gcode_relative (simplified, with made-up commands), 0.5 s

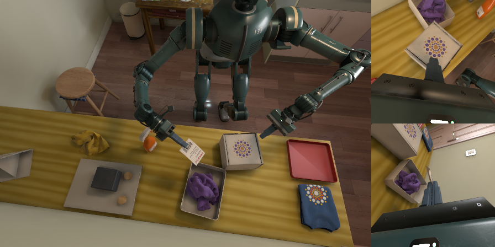R 568 -262 256, 55 77 -33, 20 26 95, 0. L 512 91 204, 32 -55 -77, -86 -51 1, 0. Base. Camera 817 -256 979, -43 0 -90, 1 100 0

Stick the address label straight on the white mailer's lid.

T1 G91 G1 X-10.8 Y115.9 Z-35.7 A5.6 B-4.2 C17.3 S0.0
T2 G91 G1 X2.3 Y-5.3 Z-8.7 A0.0 B0.0 C0.0 S3.5
